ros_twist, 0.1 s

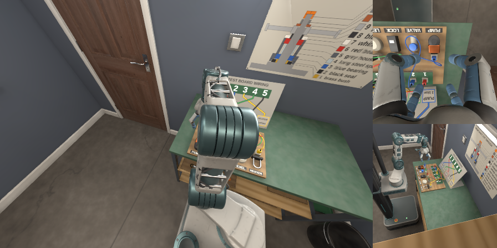R 436 242 185, 2 2 -100, 70 71 2, 94, tips 0 -57 157, 56 0 158, 0 56 158, -56 0 158. Base. Head 20 52. Camera 11 189 705, 58 21 -79, 33 -94 0

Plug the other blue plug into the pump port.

twist: {linear: {x: 0.000, y: 0.000, z: 0.000}, angular: {x: 0.00, y: 0.00, z: 0.00}}
gripper: {position: 0.095}
thumb: {thumb_x: 0.000, thumb_y: 0.000, thumb_z: 0.000}
index: {index_x: 0.000, index_y: 0.000, index_z: 0.000}
middle: {middle_x: 0.000, middle_y: 0.000, middle_z: 0.000}
ring: {ring_x: 0.000, ring_y: 0.000, ring_z: 0.000}
cmd_vel: {linear: {x: 0.000, y: 0.000}, angular: {z: 0.00}}
head: {pan: 0.00, tilt: 0.00}
